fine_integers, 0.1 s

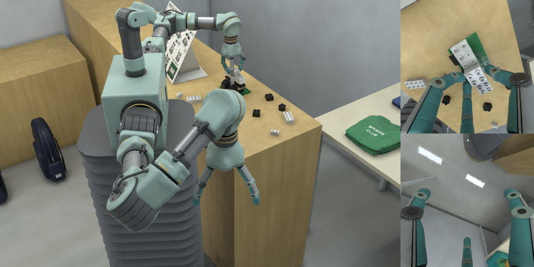R 278 -441 1291, 0 0 -100, 89 46 0, 142, tips 0 -82 147, 71 41 147, -71 41 147. L 366 579 1057, 2 1 -100, 87 50 2, 29, tips 0 45 146, 10 -6 146, -10 -6 146. Base. Camera 240 -1233 2048, -2 80 -59, 100 -2 -5
27763,-44084,129139,-16270,-26868,-50,14210,0,-8185,14667,7072,4082,14673,-7071,4081,14674,36605,57870,105686,15723,27078,219,2915,0,4498,14643,997,-590,14624,-956,-577,14633,0,0,0

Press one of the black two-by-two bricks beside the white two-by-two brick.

27781,-44082,129141,-16267,-26865,-48,14210,0,-8180,14669,7068,4079,14675,-7068,4079,14675,37557,56056,108236,16078,26873,201,2954,0,4539,14655,1029,-595,14638,-965,-593,14632,-8,7,1
